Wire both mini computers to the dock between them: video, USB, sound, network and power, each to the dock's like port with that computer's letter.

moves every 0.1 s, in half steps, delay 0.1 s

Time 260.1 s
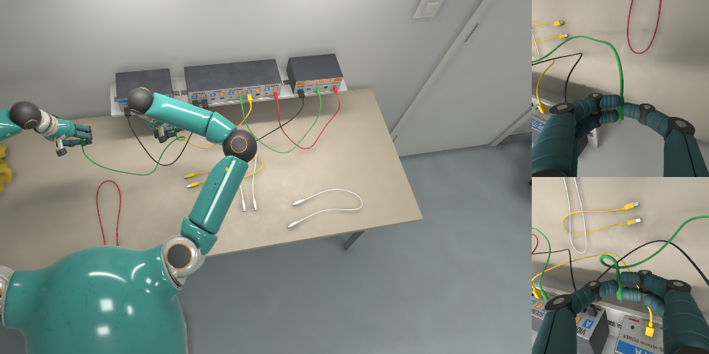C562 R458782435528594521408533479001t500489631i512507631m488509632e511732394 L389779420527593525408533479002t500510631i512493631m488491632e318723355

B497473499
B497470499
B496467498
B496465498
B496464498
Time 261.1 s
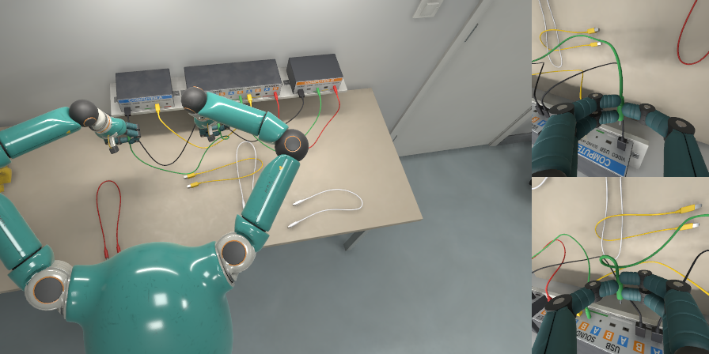C562 R497782438529594520407532480001t500489631i512507631m488509632e551732397 L427779424528593525408533480002t500510631i512493631m488491632e357723360

B497476499
B498480499
B498485499
B499490499
hold
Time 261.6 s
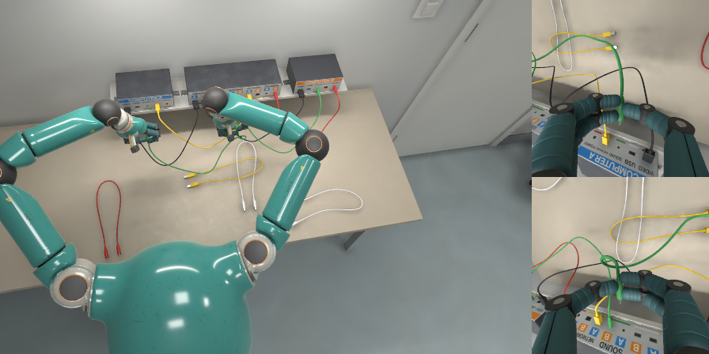C562 R508782439528594520407532481001t500489631i512507631m488509632e560732397 L439779425528593525407533481002t500510631i512493631m488491632e366723361

hold
hold
hold
hold
hold
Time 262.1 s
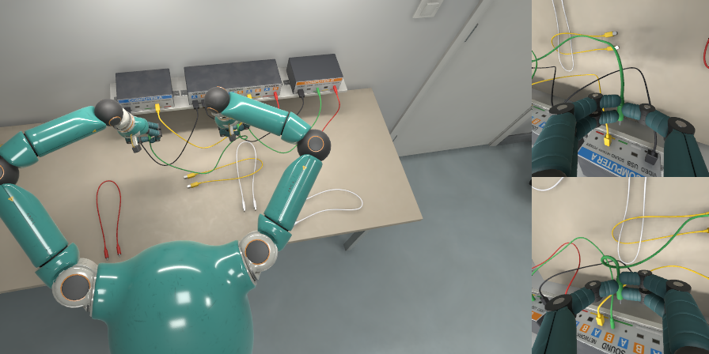C562 R509782439529594520407532481001t500489631i512507631m488509632e561732397 L439779425528593525407533481002t500510631i512493631m488491632e367723361

hold
R497506514 L497506514
R494512529 L494512529
R492518549502498500500 L490522549
R489520563 L486524565
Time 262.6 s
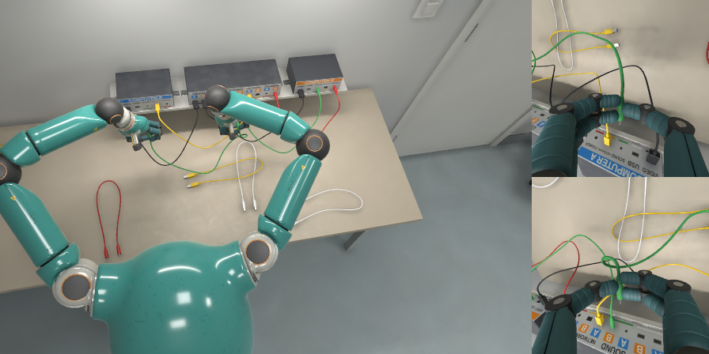C562 R508783444529594520407533481001t500489631i512507631m488509632e559733399 L439781430528593524407533481002t500510631i512493631m488491632e369725364

R488516567502498500500 L486520567
R487510563 L487510561
R491506545 L491504545
R494504527 L494504529
R497500514
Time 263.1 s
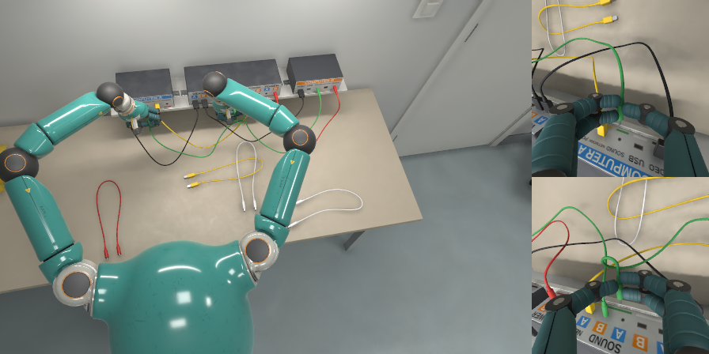C562 R505787458528594521408532480001t500489631i512507631m488509632e551736404 L436785444528593524407533481002t500510631i512493631m488491632e374730371

L499500504500498500500
L500498500
hold
hold
hold
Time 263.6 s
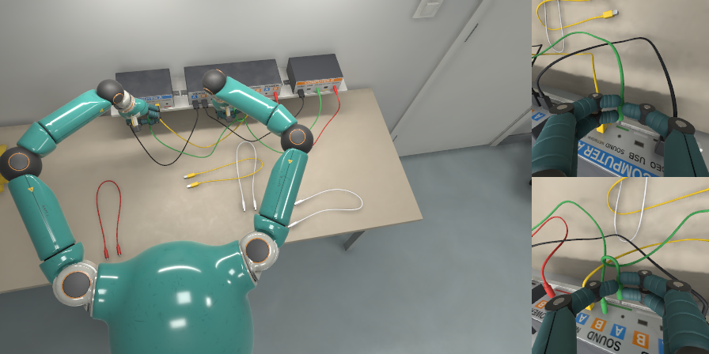C562 R505787460528593522408533480001t500489631i512507631m488509632e550736404 L435785446528593524408533480002t500510631i512493631m488491632e375731372

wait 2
R499500506 L499500506500502500500
R495500513 L497500514498502500500
R492500521 L495500522496502499500
R493500525 L493502525496502501500
R495500525498502498500 L493500523
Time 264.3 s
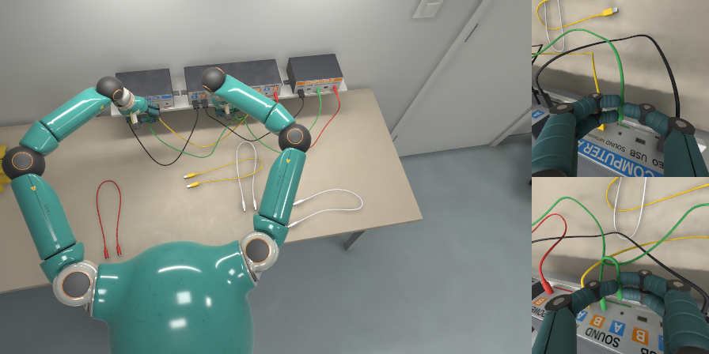C562 R504787463528593522408532480001t500489631i512507631m488509632e547737405 L435785450528593522407532481002t500510631i512493631m488491632e378732374

R494500521 L496500520498502500500
R494498519500500500500 L496500518
R496500518 L497502516500500500500
R499500514 L497500514
R498500512 L498500512
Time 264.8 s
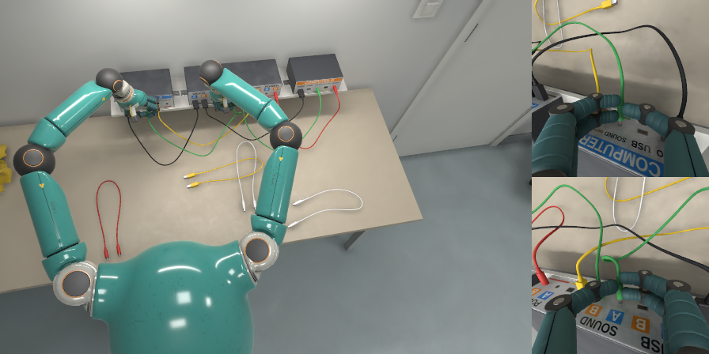C562 R502787468529594521408533480001t500489631i512507631m488509632e542738407 L433785454528594521407532481002t500510631i512493632m488491632e381734376

R498502510t500526477i500478484m500476483 L498500510
hold
hold
R498500510 L498500512
R497500516 L496500518
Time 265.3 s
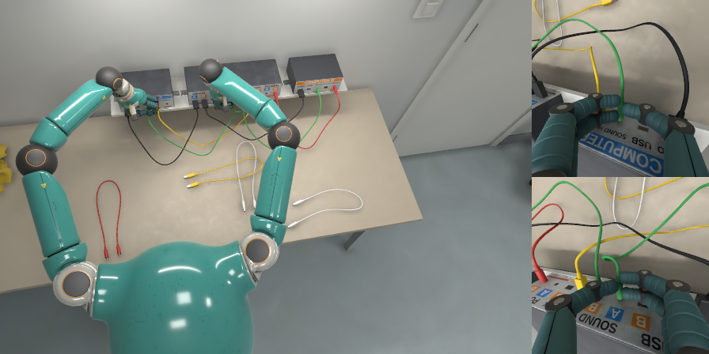C562 R502787469529593521408533480001t500489631i512507632m488509632e541738407 L433785455528594521407532481002t500510631i512493632m488491632e382735377

R496502518 L496500520
R496502518 L495502522
R498502512i500478483m500475482 L496502518
R501502506 L498500508
hold
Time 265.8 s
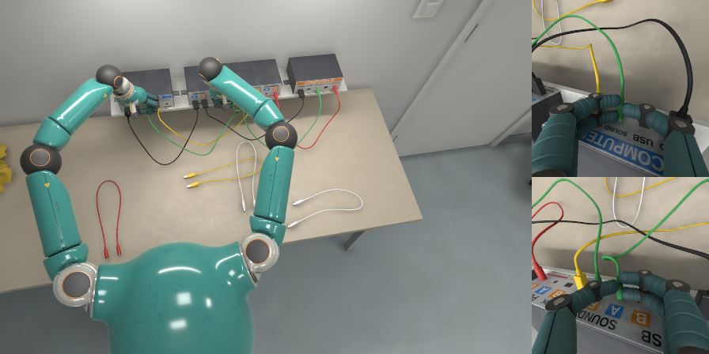C562 R502786471529593521408533480001t500489631i512507632m488508632e540738407 L433785457528594520407532481001t500510631i512493632m488491632e383735378

hold
R499502504 L499500504
R500502502
R500502500 L500500502
L500500500
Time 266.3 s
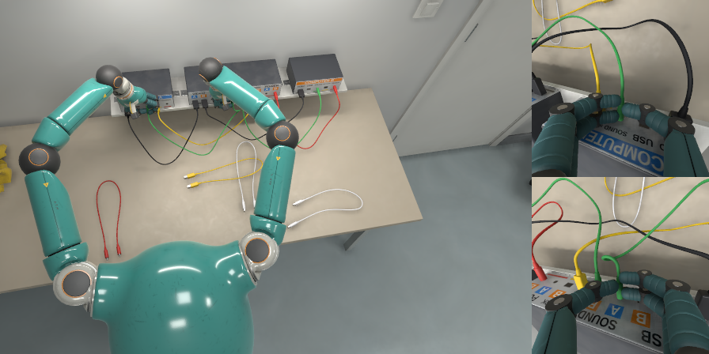C562 R502786471529593521408533480001t500489631i512507632m488508632e540738407 L433785457528594521407532481001t500510631i512493632m488491632e383735378

R500502498
hold
hold
R499502504
R498502510
R499502512
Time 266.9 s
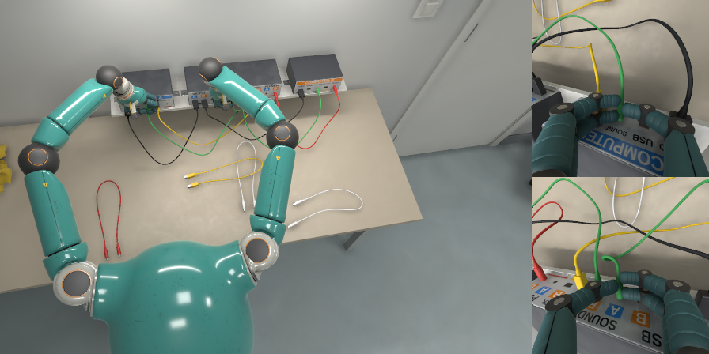C562 R502786471529593520408533480001t500489631i512507632m488508632e540738407 L433785457528594521407532481001t500510631i512493632m488491632e383735378

R499502514 L500500500
R500502510
R501502506
hold
hold
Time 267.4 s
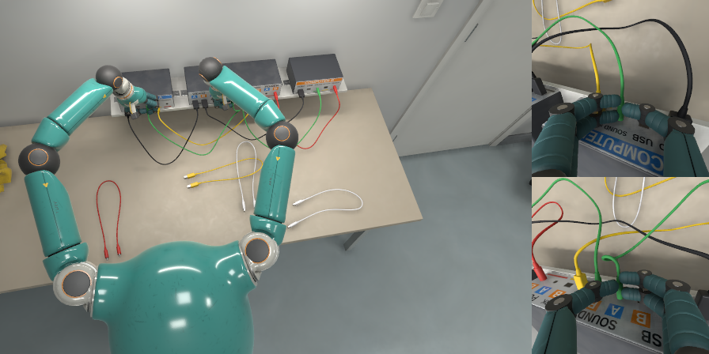C562 R502786471529593521408533480001t500489631i512507632m488508632e540738407 L433785456528594521407532481001t500510631i512493632m488491632e383735378

R500500502
hold
hold
hold
R500500500
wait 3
Rt500527476 Lt500474476i500522483
Rt500523480i500481485m500479484 Lt500477480i500519486m500521485
Rt500511491i500494493m500491492 Lt500489489i500507493m500509492
Rt500497497i500507498m500505497 Lt500504498i500493498m500495498
Rt500491499i500511499m500510498 Lt500509500i500489499m500490499
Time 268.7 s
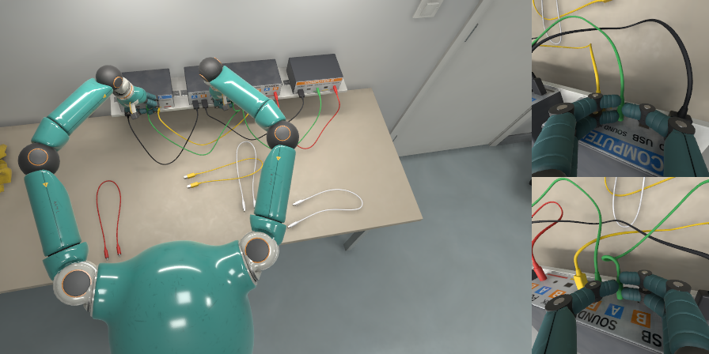C562 R502787471529593521408533480002t500489630i512507631m488509632e540738407 L433785456528594521407532481002t500511630i512492631m488491632e383735378

Rt500490500i500512500m500511499 Lt500511500i500488500m500489499
Rt500493501i500508501m500507501 Lt500510501i500493501m500493501
Rt500498500i500503500 Lt500507499m500498500
hold
Lt500504500i500501500
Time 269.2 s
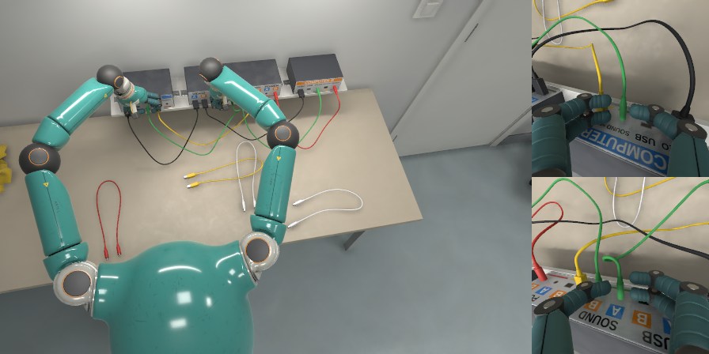C562 R502786471529593521408533480022t500480629i512519631m488519631e540738407 L434784456528594521407532481022t500520628i512481630m488481631e383735378

Rm500499500 Lt500504501
Lt500504502
Lt500503502
R498500498 L495504495t500503502
R499500494 L497502487t500502502
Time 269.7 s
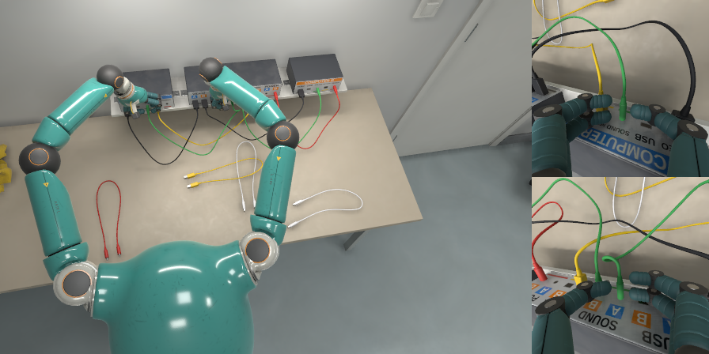C562 R502787470529593521408533480021t500480629i512519630m488518631e541738407 L434784456528594521407532481022t500521629i512482630m488481631e383735377

R502500480 L500500471
R507498467 L503498456t500501502
R508490453 L506490440t500500501
R508484442 L511476429t500498499
R508476432 L511468420500502500500t500497499
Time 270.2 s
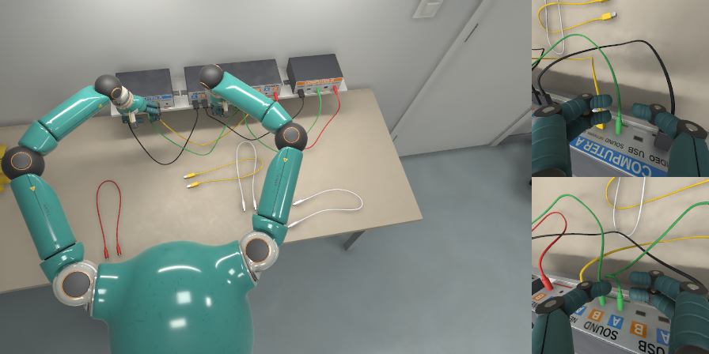C562 R503785460529593521408533480021t500480629i512519630m488518631e548736405 L435782443528594521407532481023t500522631i512482630m488481631e374730370

R508468424 L510466414500506500500
R505468426498494500500e534470474 L507480418498520500500
R500472433496484499500e528466473 L507502430498536502500
R493486445492472498500e523476478 L507522446499550504500
R486498458490460500500 L508530461499558504500
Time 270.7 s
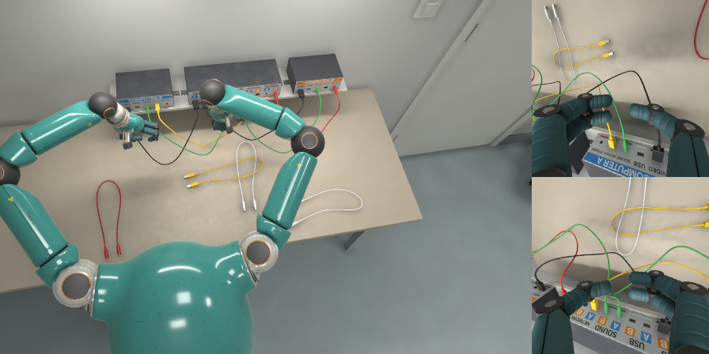C562 R504777442527594523411533468021t500480629i512519630m488518631e558729398 L437779423531594514405530505021t500520630i512482630m488481631e365727363

R484506468490452500500 L505534466499562504500
R483506472490448500500 L507530469502564502500
R481508472488446499500 L504528470502564502500
R481508472488446499500 L505526475502564502500e509516516
R483508472488446499500 L505526477504564503500
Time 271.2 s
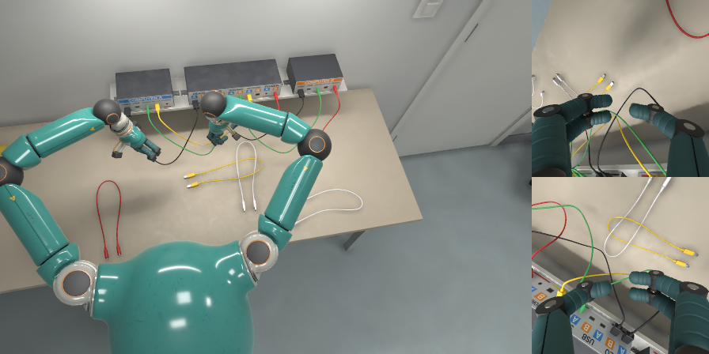C562 R499779433516596523437528427021t500480629i512519630m488518631e562730397 L438788414531595496424527558021t500520630i512482630m488481631e365734366

R483508472490446500500 L505526475504564503500
R481508472490448500500 L505524475504562503500
R481508474490448500500 L505524475504564503500
R483508474488446499500e505500497 L505524477504564501500
R481508472488446499500e504502499 L507524477504564501500
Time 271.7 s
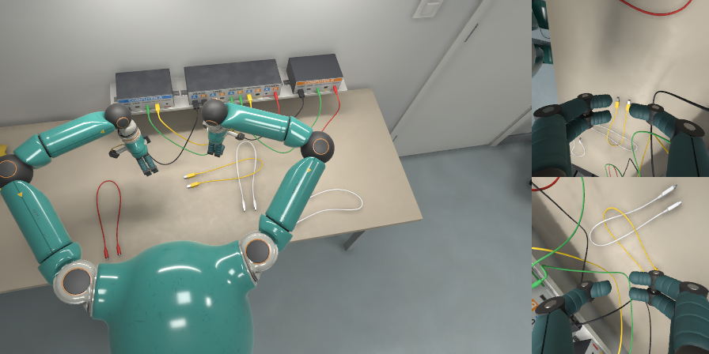C562 R494781426506598519477520405021t500480629i512519630m488518631e564732396 L439794407523596484465524591021t500520630i512482630m488481631e367738370

R481508472490446500500e504506501 L507522477506564501500
R481508474490446500500 L505524475504562499500
R481508474488446499500 L505524475504564499500
R481508474490448500500 L505522477504564499500
R481508474490448500500 L505524477504562499500e514508511
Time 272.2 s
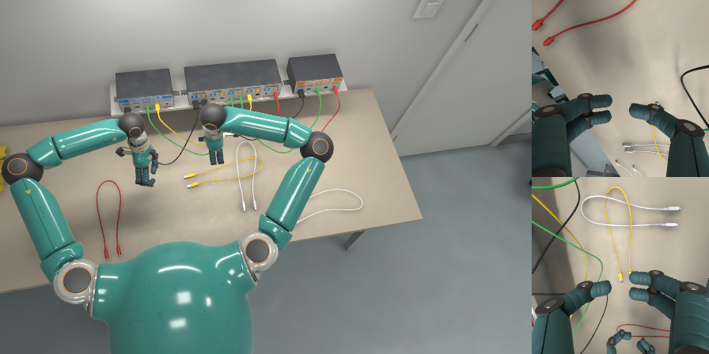C562 R488784417498600509532509406021t500480629i512519630m488518631e563734397 L441801400509597477529519594021t500520630i512482630m488481631e371743375

R481508472488446499500 L506524473504564499500
R481508472488446499500 L506524473505564497500
R481508474490446500500 L506526473503562496500
R481508474490446500500 L506526473503562496500
R481508474490446500500 L506526471503564496500
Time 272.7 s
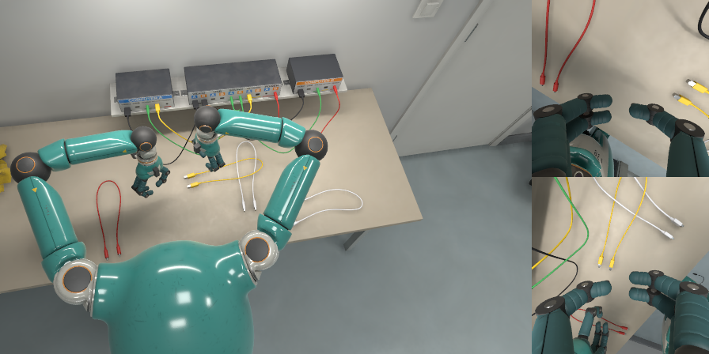C562 R483786409497600497574500433021t500480629i512519630m488518631e559737401 L442808393498598479577515562021t500520630i512482630m488481631e374747377

R479508473488446499500e479504512 L507528467501564496500
R481508474488446499500 L505530466501562494500e507512506
R481508474490448500500 L505534464501562494500
R481508474490450500500 L506536460501560496500
R486508481492460500500 L507530467500548498500
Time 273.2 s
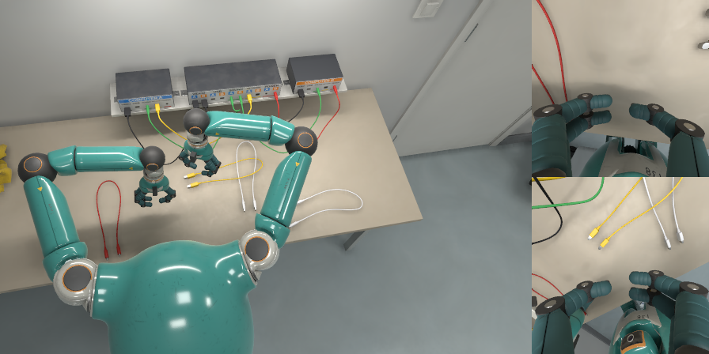C562 R479788402501599487596495473021t500480629i512519630m488518631e554738404 L443816384490598483599512512021t500520630i512482630m488481631e375751379

R490504488496472501500 L505520477500532498500
R493502492498484500500 L503514484500518498500
R497502495498494500500
R500500500
hold
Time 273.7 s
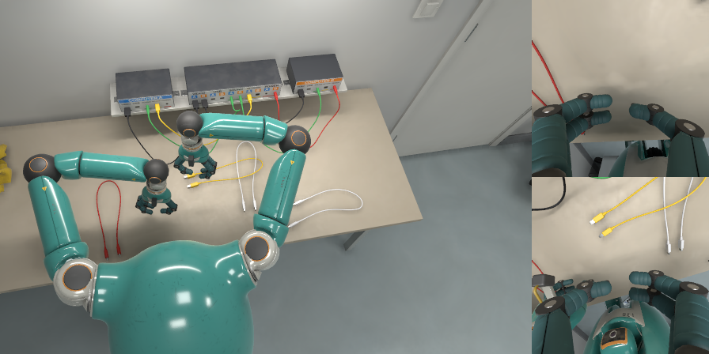C562 R477789400504599484600495492021t500480629i512519630m488518631e549740406 L444820379488598486599511491021t500520630i512482630m488481631e377754380

hold
hold
B500500502
B498500510
B496501524
B493502540
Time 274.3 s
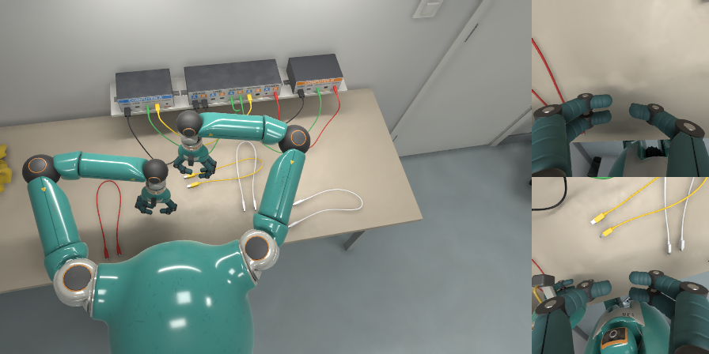C562 R476789400504599484600495493021t500480629i512519630m488518631e548740406 L443820379488598485599511493021t500520630i512482630m488481631e376754379

B490502553
R499500498 B488503563
B488503568
B488502568
B488502564
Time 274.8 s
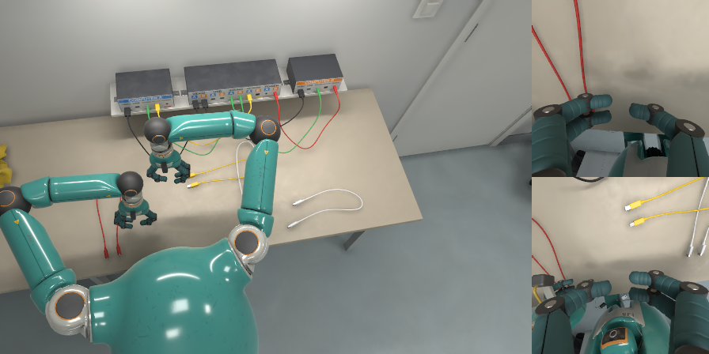C562 R452789391507599485599495516021t500480629i512519630m488518631e518740415 L425820363492598483598511516021t500520630i512482630m488481631e359754344

B490502556
B492502544
B495501530
B498501514
hold
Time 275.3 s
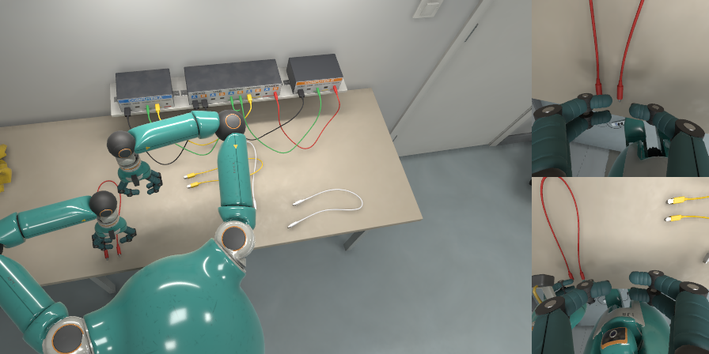C562 R437789381510599487594495532021t500480629i512519630m488518631e500740416 L415820350495598482594510532021t500520630i512482630m488481631e353754323

hold
hold
hold
R497512505
R491526509
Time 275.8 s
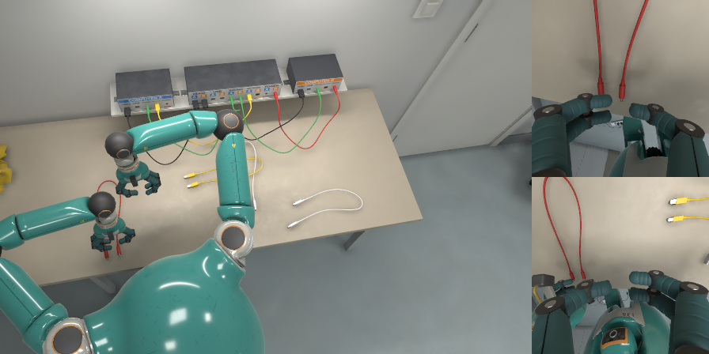C562 R437789381510599487595495532021t500480629i512519630m488518631e501740416 L415820350495598482594511532021t500520630i512482630m488481631e353754323

R486544517
R479560522
R477570525
R479568526
R483550520
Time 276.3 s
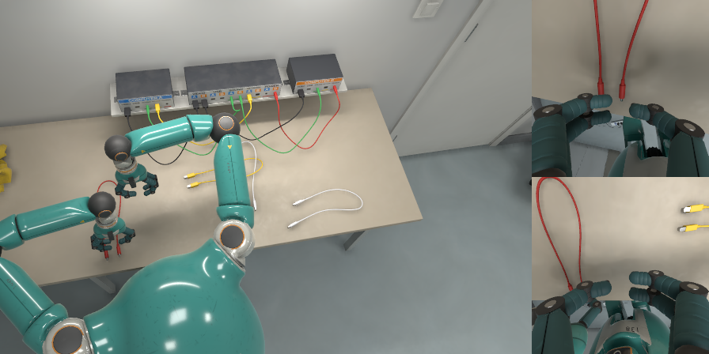C562 R432802386510599486595495532021t500480629i512519630m488518631e498748418 L415820350495598482594511532021t500520630i512482630m488481631e353754323

R489532512
R495516504
hold
hold
hold
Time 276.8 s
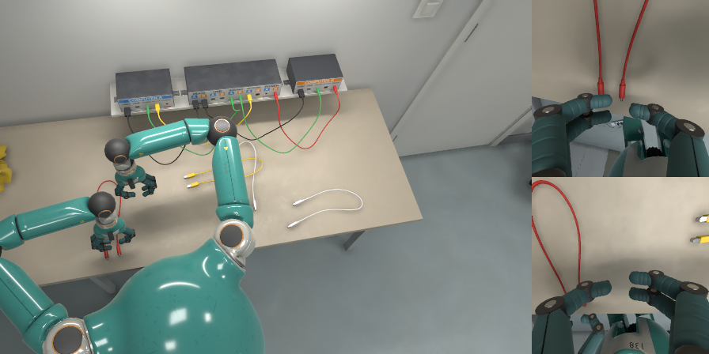C562 R430810389510599487594495532021t500480629i512519630m488518631e496752418 L415820350495598482594511532021t500520630i512482630m488481631e353754323

L499512502
L496526502
L496540502
L497548500
L499542502
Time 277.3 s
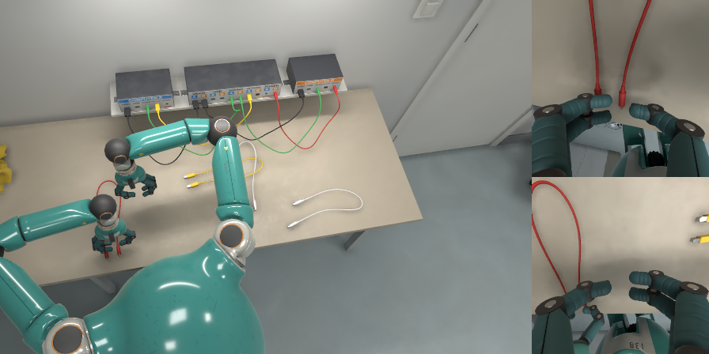C562 R430810389510599487595495532021t500480629i512519630m488518631e497752418 L414826350495598482594511532021t500520630i512482630m488481631e353757323

L500534500
L500522500
L500514500
hold
hold
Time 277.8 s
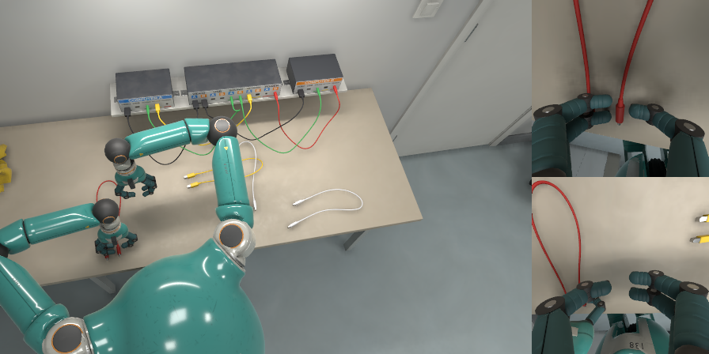C562 R430810389510599487595495532021t500480629i512519630m488518631e497752418 L414833350495598482594510532020t500519629i512482630m488481631e353763324

hold
L498500499t500496500i500505500m500505500
L498498499
Li500505500m500505500
Lt500497500i500505500m500505500
Lt500497500i500505500m500505500
Lt500497500i500505500m500505500
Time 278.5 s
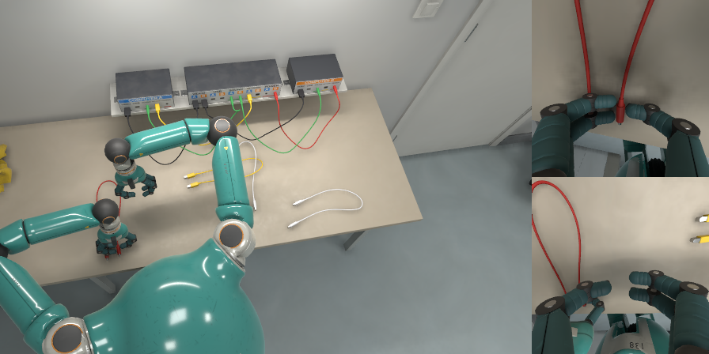C562 R430810389510599487595495532021t500480629i512519630m488518631e497752418 L414833350495598482594511532010t500515629i512488630m488487631e353762324

Lt500496500i500505500m500505500
Lt500501500i500501500m500501500
Lt500491494i500508495m500508495
Lt500482487i500515490m500515490
Lt500483489i500513492m500514491
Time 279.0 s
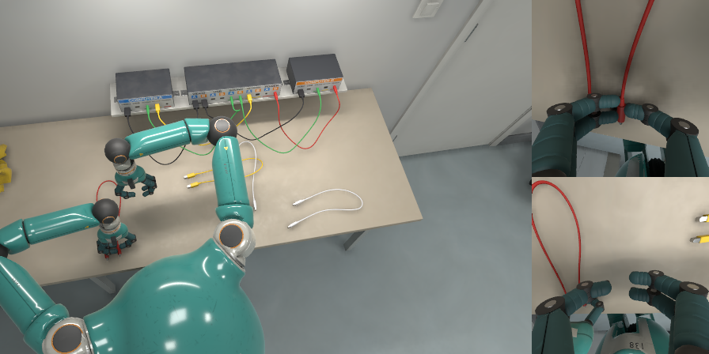C562 R430810389510599487595495532021t500480629i512519630m488518631e497752418 L414833350495598482594511532005t500513630i512492631m488491631e353762324

Lt500483488i500513492m500515491
Lt500482488
Lt500482487i500514491m500516490
Lt500481486
L503498502
L508494503t500480485i500515490m500517489
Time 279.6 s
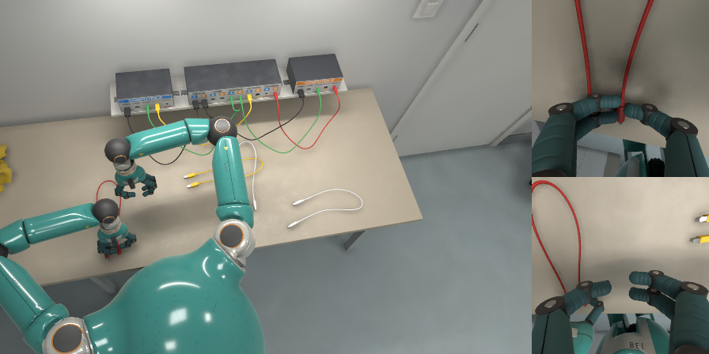C562 R430810389510599487595495532021t500480629i512519630m488518631e497752418 L414833350495598482594511532004t500512630i512493630m488490631e353762324

L518492506
L529494511
L531500512498502499500t500479484i500517489m500519488
L527504510
L518506506t500478483i500517488m500520488
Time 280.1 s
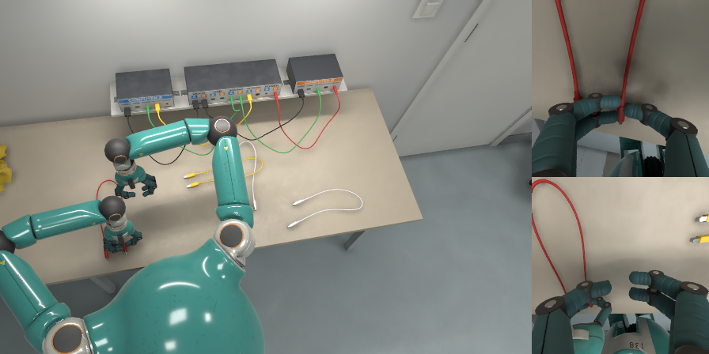C562 R430810389510599487595495532021t500480629i512519630m488518631e497752418 L420832353495598481594511531003t500512630i512493631m488490631e358763329

L509506501
L502506501t500477481i500518487m500521486
hold
L500502500t500476480i500519486
hold
Lm500522485
Lt500482486i500513490m500515489
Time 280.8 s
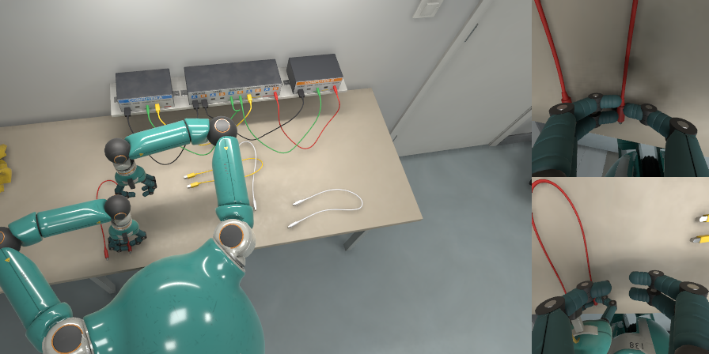C562 R430810389510599487595495532021t500480629i512519630m488518631e497752418 L422833353495598481594510531003t500512631i512493631m488490632e359763330

Lt500496494i500499497m500502496
Lt500506499i500490500m500492499
Lt500508500i500488500m500491500
Lt500509502i500489501m500491501
Lt500504500i500495500m500496500
Lt500501500i500499500m500499500
